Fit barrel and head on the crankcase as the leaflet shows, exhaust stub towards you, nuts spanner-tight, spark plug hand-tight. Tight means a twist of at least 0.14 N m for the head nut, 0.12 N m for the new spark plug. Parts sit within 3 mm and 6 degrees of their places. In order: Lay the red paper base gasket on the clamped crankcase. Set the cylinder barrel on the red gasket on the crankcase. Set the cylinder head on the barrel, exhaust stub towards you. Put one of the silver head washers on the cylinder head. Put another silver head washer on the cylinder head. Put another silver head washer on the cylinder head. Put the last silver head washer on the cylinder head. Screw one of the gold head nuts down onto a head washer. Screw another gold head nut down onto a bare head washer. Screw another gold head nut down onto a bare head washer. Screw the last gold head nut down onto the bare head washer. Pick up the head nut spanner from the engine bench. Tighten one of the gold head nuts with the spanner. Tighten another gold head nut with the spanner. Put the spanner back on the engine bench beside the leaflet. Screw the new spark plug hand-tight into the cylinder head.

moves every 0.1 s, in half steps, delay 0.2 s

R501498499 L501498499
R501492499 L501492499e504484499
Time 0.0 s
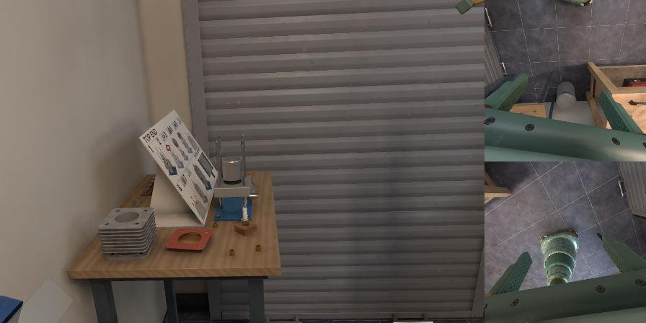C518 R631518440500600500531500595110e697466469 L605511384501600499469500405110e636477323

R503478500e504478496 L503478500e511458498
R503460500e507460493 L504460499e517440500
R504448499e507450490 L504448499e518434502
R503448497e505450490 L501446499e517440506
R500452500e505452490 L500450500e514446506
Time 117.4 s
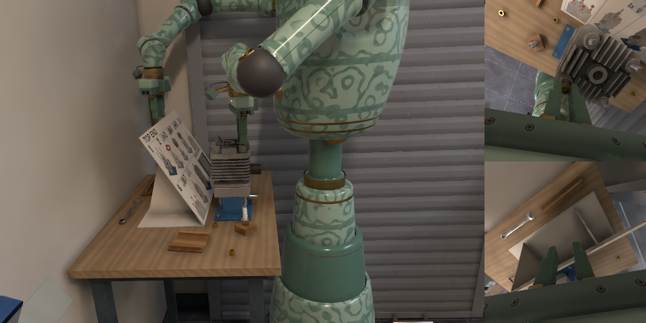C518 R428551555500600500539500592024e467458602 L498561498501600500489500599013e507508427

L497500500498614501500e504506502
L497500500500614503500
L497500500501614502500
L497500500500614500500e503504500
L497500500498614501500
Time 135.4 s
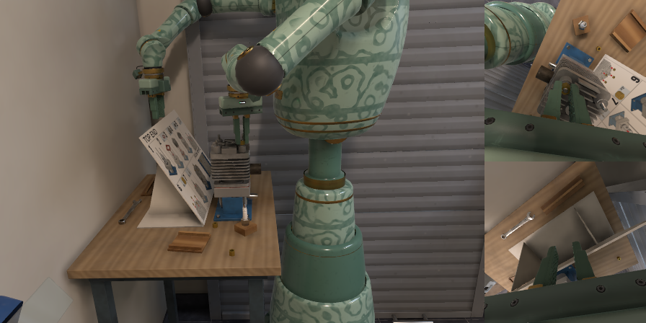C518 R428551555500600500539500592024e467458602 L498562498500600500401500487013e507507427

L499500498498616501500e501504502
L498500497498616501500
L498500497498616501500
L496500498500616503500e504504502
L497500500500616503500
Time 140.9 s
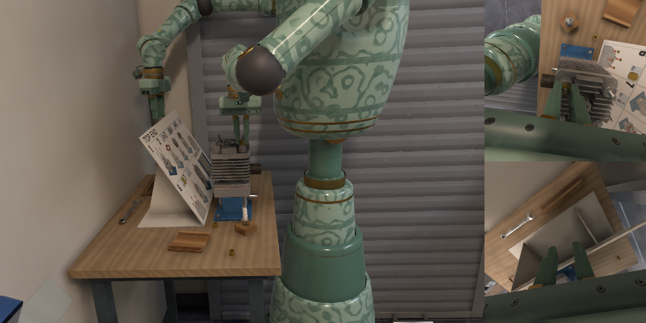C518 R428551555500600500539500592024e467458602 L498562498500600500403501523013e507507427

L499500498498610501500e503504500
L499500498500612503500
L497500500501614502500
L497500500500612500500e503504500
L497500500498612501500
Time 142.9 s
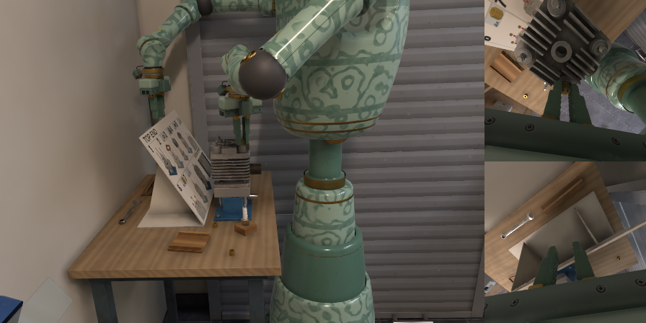C518 R428551555500600500539500592024e467458602 L498562498501600500592499538013e508509427

hold
hold
hold
L500500500500500500510
hold
hold
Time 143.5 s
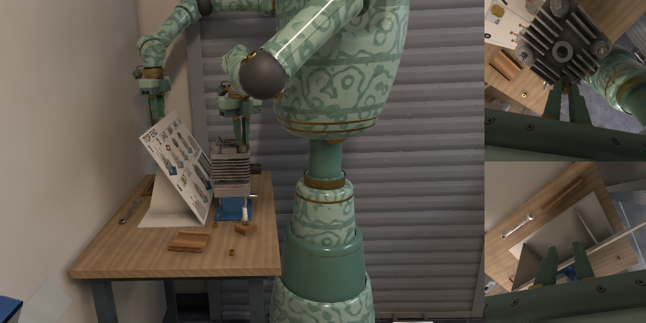C518 R428551555500600500539500592024e467458602 L498563498501600500590499543015e508509427

hold
L503494500
L502476499500498500500
L496464488500492500500
L487478457500472500500
L479504428500450500500
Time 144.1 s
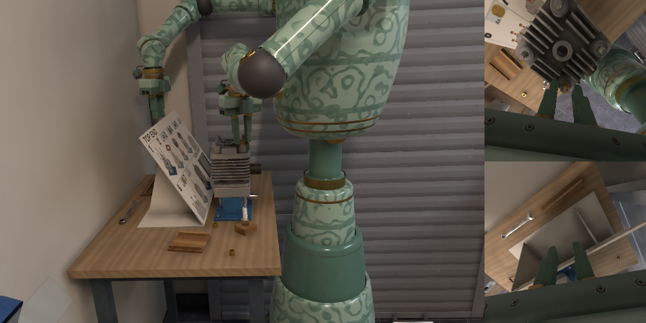C518 R428551555500600500539500592024e467458602 L498560498501600500590499543023e507508427

L479538415500434500500
L484566414500426500503
L488580416500426500500
L489582420500428500500
L490584422500428500500
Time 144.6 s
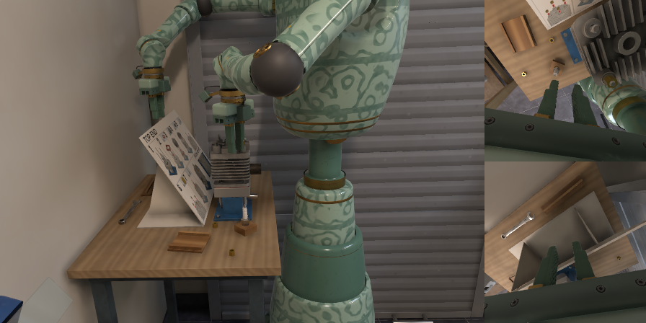C518 R428551555500600500538500592024e467458602 L493565480501600500560499580026e516507412

L492586421500428500500
L492586421498428501500
L491584423500428503500
L492582428501432502500
L492578438500442500500
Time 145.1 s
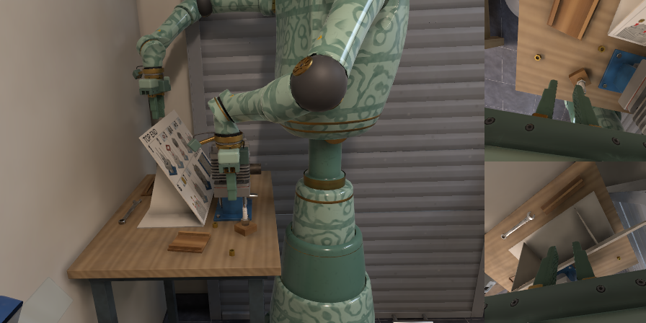C518 R428551555500600500539500592024e467458602 L490589459502600500496500600026e531512404

L495568461498464501500
L498552484500484503500
L499526498
hold
L500498500500500500500
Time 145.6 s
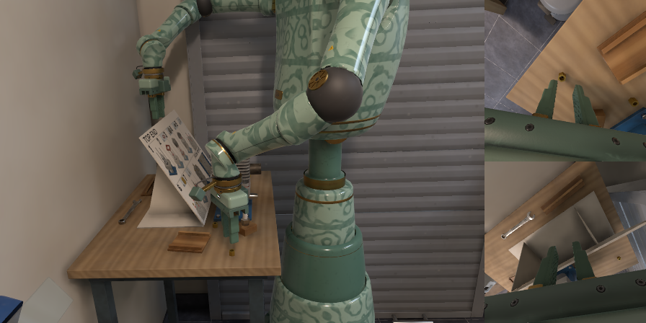C518 R428551555500600500539500592024e467458602 L489608445501600500454500589026e537517405

L500498500
hold
hold
hold
L498500501
hold
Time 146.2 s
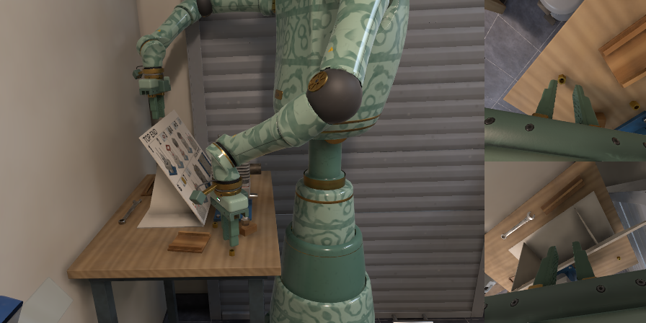C518 R428551555500600500539500592024e467458602 L489609445501600500454500589026e537518406

hold
L501502502
L502512496500498500500
L505524491500496500500
L504524492
L504520495
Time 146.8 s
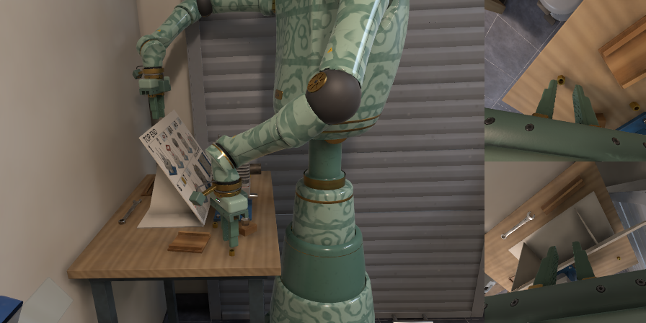C518 R428551555500600500539500592024e467458602 L489610445501600500453500589026e537518407

L503518498
L501516502
hold
L500502500
hold
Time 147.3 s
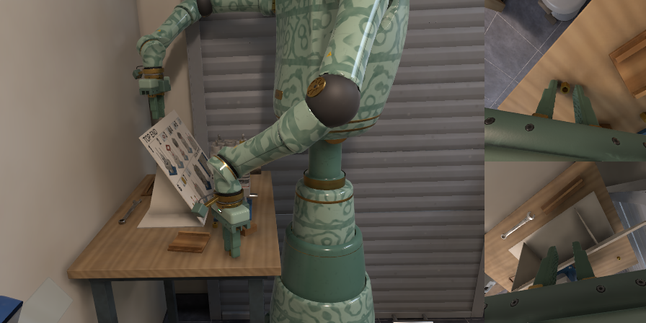C518 R428551555500600500539500592024e467458602 L489616444501600500452500588026e537520409

L502500499500500500484
hold
L500498500
hold
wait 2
L500486500
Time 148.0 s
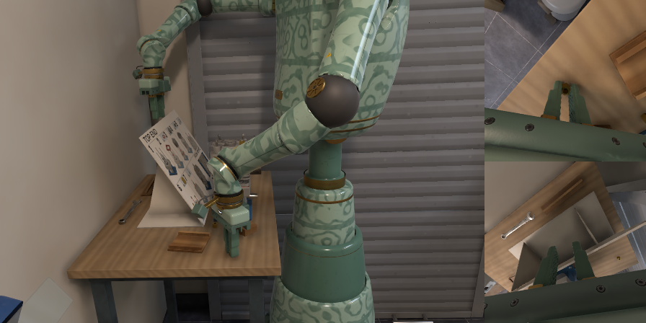C518 R428551555500600500539500592024e467458602 L489616444501600500452500588013e537520409

L500470503500498500500
L501454512500492500500
L503440523500484500500
L506428546500466500500
L507422568499450498500
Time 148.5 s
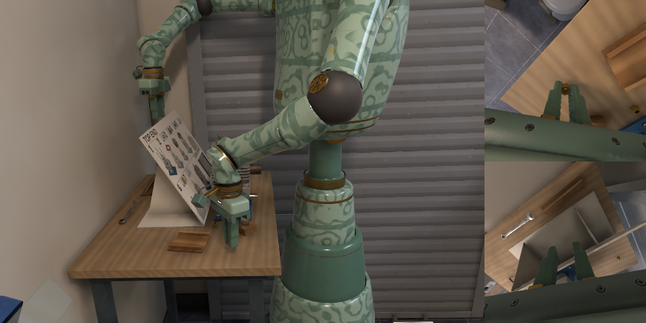C518 R428551555500600500539500592024e467458602 L489609446501600500449500586013e537518406

L507416581499442498500
L508414585500440500500
L509412587502438499500
L508414585500438497500
L506412586499438498500
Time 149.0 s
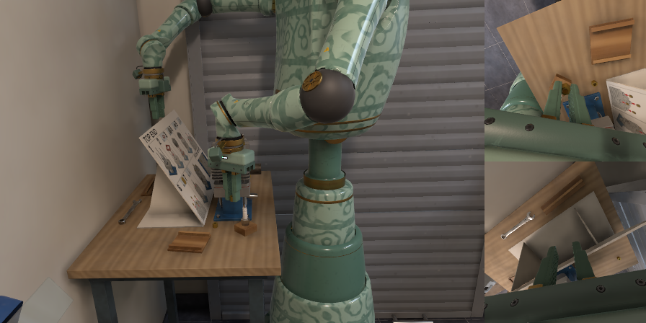C518 R428552555500600500539500592024e467458602 L491587465500600500415500552013e535518408

L507412588500438500500
L507412588500438500500
L510416588500436497500
L512426594500434497500e423470570
L514438600500434500500e427466582
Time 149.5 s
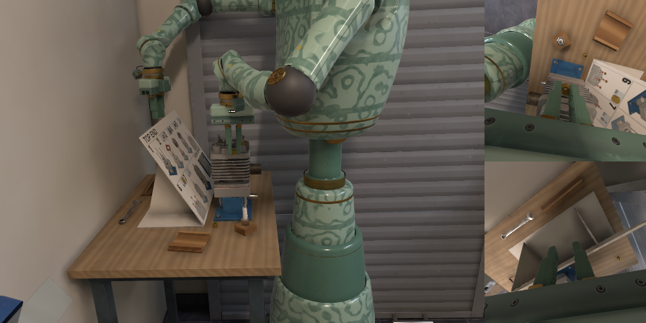C518 R428551555500600500539500592024e467458602 L492563488500600500400500497013e520517419

L520464601500438500500e442472585
L522488594500446500500e464484584
L520510571502462499500
L512522541502476499500
L506520518
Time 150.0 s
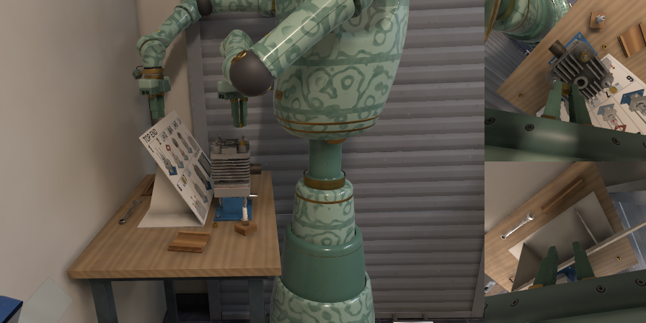C518 R428551555500600500539500592024e467458602 L497553513500600499416500446013e504509441

hold
hold
hold
hold
hold
L500500497
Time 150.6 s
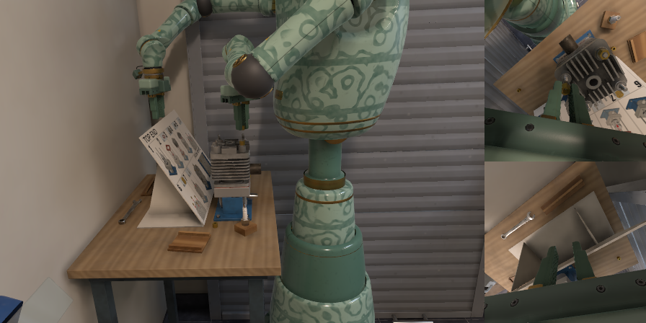C518 R428551555500600500539500592024e467458602 L498556517501600499420500440013e504511446

hold
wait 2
L502502499
L502506499
L503510500
L503510500
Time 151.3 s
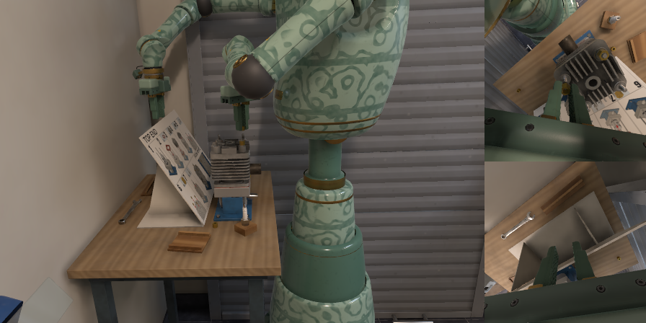C518 R428551555500600500539500592024e467458602 L498557516501600499420500440013e505512446

L503510500
L502510499
L502510499
L500510500
L500510500
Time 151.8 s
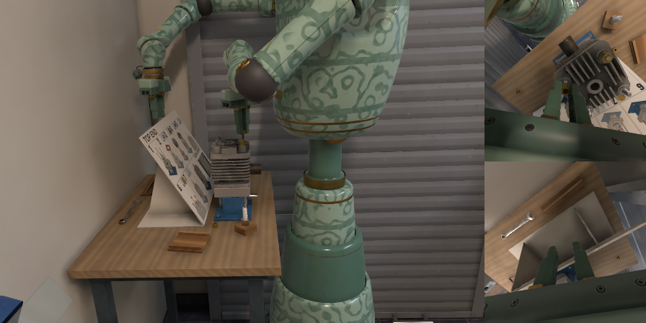C518 R428551555500600500539500592024e467458602 L498560516501600499420500440013e506513446

L501512502
hold
L500500500
hold
hold
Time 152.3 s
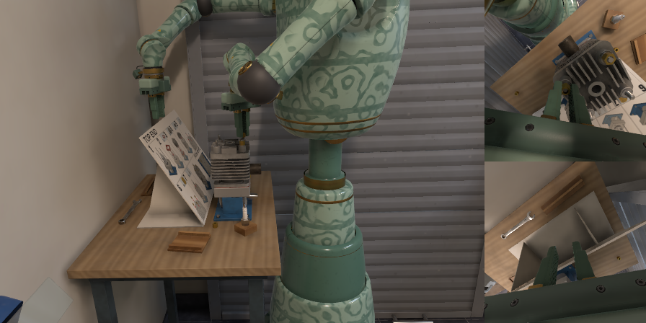C518 R428551555500600500539500592024e467458602 L498561516501600499420500440013e507515446

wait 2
L500500500501546502500
L500500500501594502500e506506498
L500500500501612502500
L500500500498610501500e506506501
L500500500498612501500
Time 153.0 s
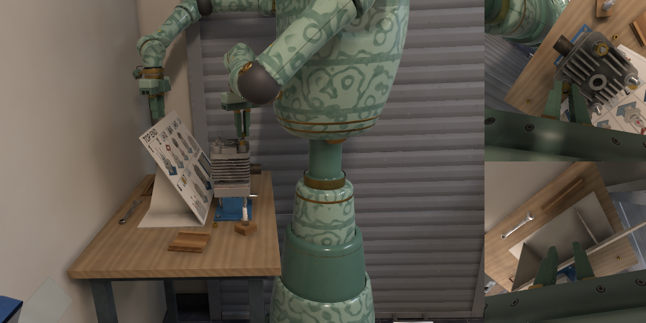C518 R428551555500600500539500592024e467458602 L498561516501600500405500470013e508515445

L500500500498614501500
L500500500500612500500e506506501
L499500498500612500500
L497500500500612503500
L497500500500612503500e504506502
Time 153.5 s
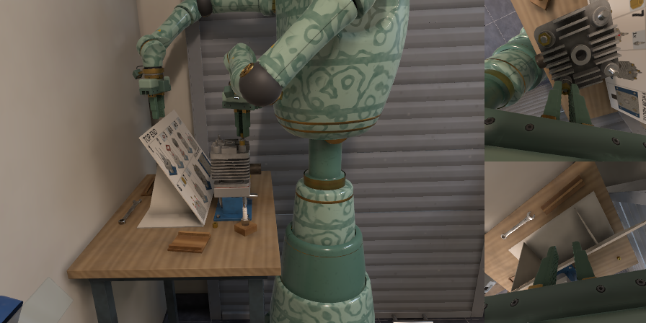C518 R428551555500600500539500592024e467458602 L498562516501600500426501567013e509516446

L498500501498612501500
L498500501500612500500e507506502
L498500501500612500500
L498500501500610503500e506506501
L498500501500612503500
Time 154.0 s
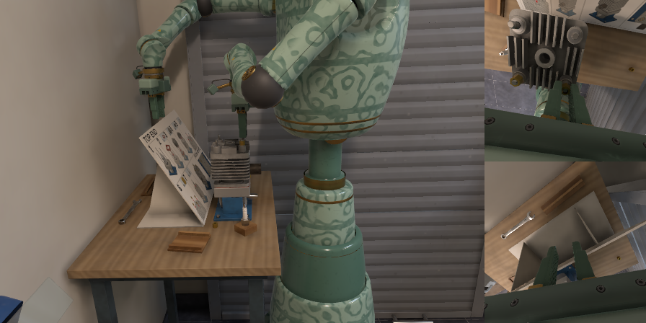C518 R428551555500600500539500592024e467458602 L498562516501600500522500598013e510517446

L498500501500612500500e504506502
L498500501500612500500
L498500501500612500500e505504504
L498500501498614501500
L500500503498604501500e505504504
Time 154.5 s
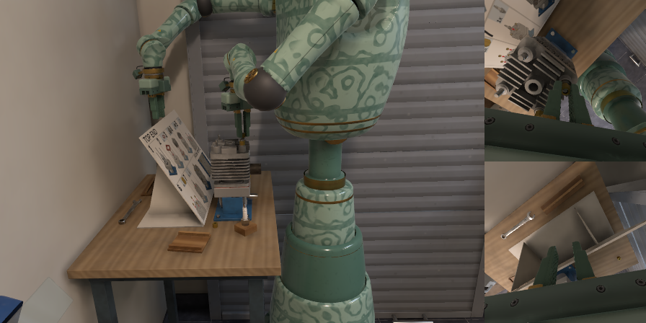C518 R428551555500600500539500592024e467458602 L498562516500600500595500531013e510518446

L500500503500566500500
L500500503500524500508
hold
hold
hold
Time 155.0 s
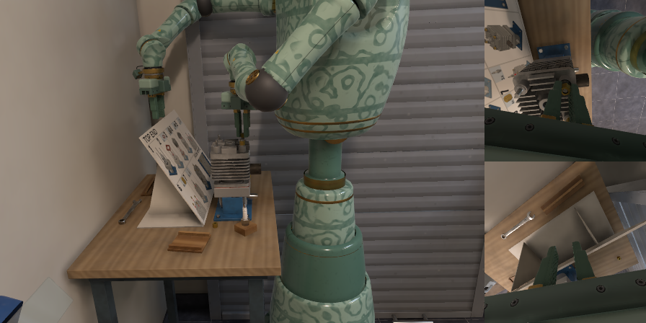C518 R428551555500600500539500592024e467458602 L498562516500600499592500461013e511519447

L502498499502492499500
L502498499503454500500
L502500499501412502500e499498498
L500500500500392500500
L501498502500388500500e496498501
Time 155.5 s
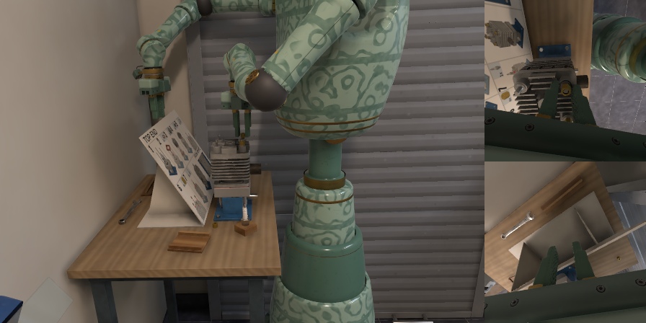C518 R428551555500600500539500592024e467458602 L498562516500600500597500474021e511518446

L500498500500388500500
L502500499502388499500e499498498
L502500499502388499500
L503500500500388500500e500498500
L500500500500388500500
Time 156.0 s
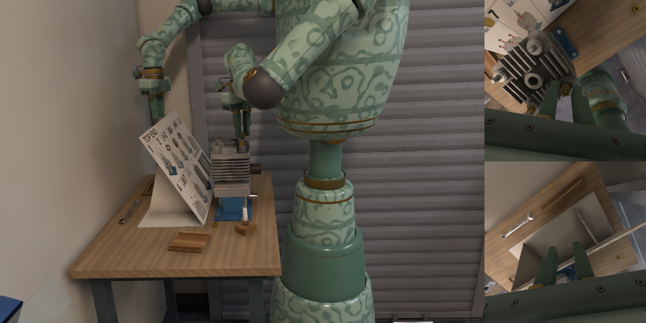C518 R428551555500600500539500592024e467458602 L498562516500600500572500569021e510518446

L500500500500386500500
L500498500500388500500e497498500
L501498502500388500500
L503500500500388500500
L500500500501390502500e498498497
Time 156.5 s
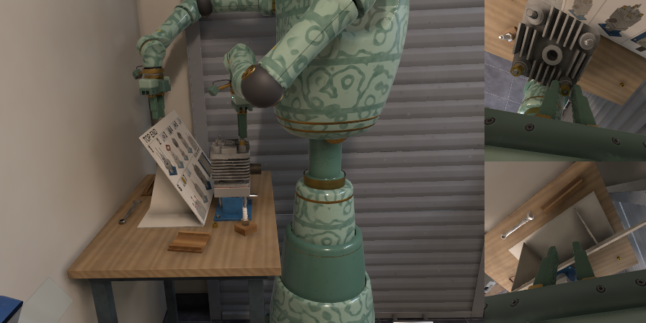C518 R428552555500600500539500592024e467458602 L498562516500600500475500597021e509517446

L500500500503388500500
L502498499502386499500e499500498
L502498499500388500500
L501500502500388500500e498498501
L500500500502390499500
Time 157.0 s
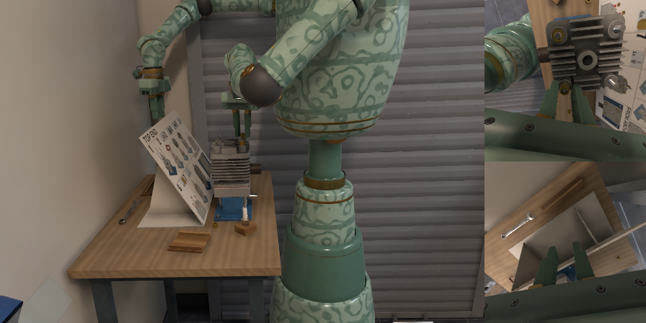C518 R428551555500600500539500592024e467458602 L498562516500600500404500527021e509516445

L500498500502396499500
L502498499500432500500
hold
hold
hold
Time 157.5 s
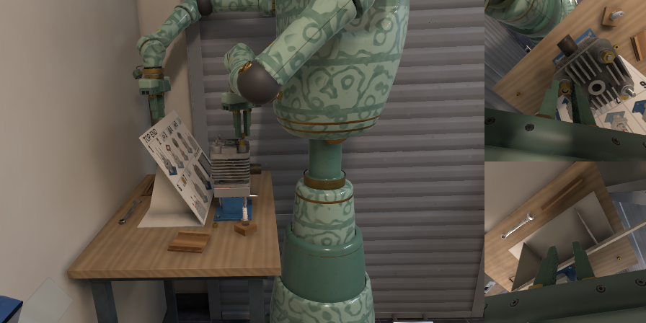C518 R428551555500600500539500592024e467458602 L498562516500600500420500441021e507514445

L500500500500500500489
hold
hold
hold
L500500500500526500500e506508501
L500500500500570500500
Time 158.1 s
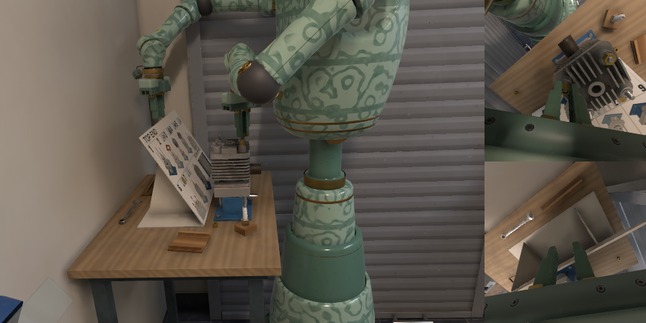C518 R428551555500600500539500592024e467458602 L498562516500600500420500440013e507514445

L500500500500600500500
L500500500500610500500e506504501
L500500500498612501500
L500500500498612501500e506506501
L500500500498612501500
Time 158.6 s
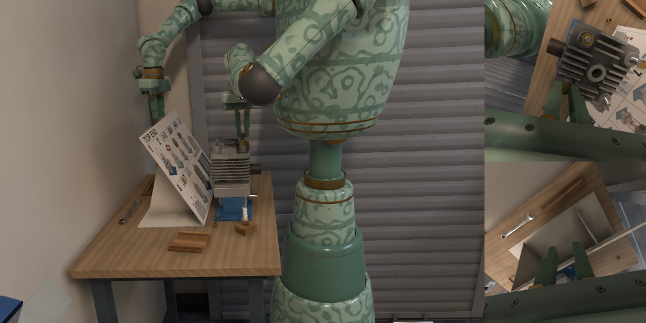C518 R428551555500600500539500592024e467458602 L498562516500600500400500501013e508516446

L500500500500612500500
L497500500500612500500e506506501
L497500500498612501500
L497500500500612503500
L498500501500612503500e506506501
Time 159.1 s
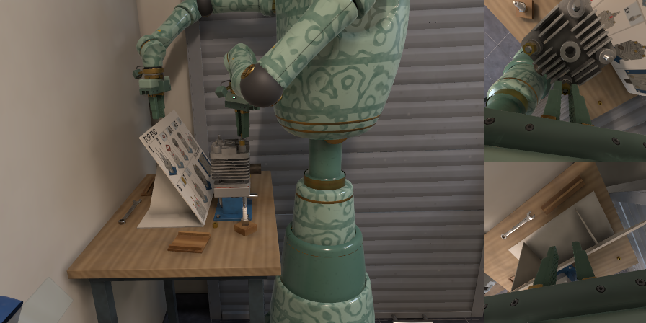C518 R428551555500600500539500592024e467458602 L498562516501600500450500587013e509517446

L498500501498612501500
L498500501500614500500e505506504
L498500501500614500500
L498500501501612502500
L498500501500612500500e507506502
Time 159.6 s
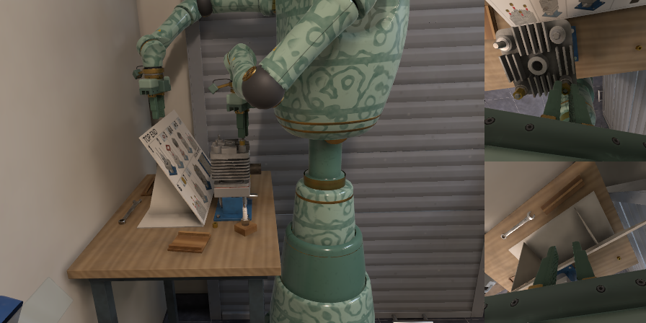C518 R428551555500600500539500592024e467458602 L498562516500600500551500586013e510517446

L498500501498612501500
L498500501501610502500
L500500503500612500500e504504502
L500500503500588500500
L500500503500544500500
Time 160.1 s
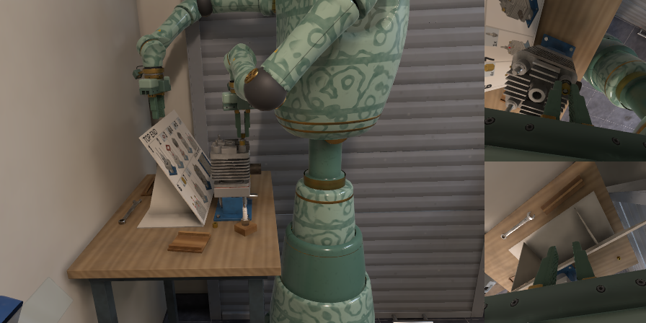C518 R428551555500600500539500592024e467458602 L498562516500600500600500500013e511518446

L500500503501510502508
hold
L500500500500500500500
hold
L502498499500474500500
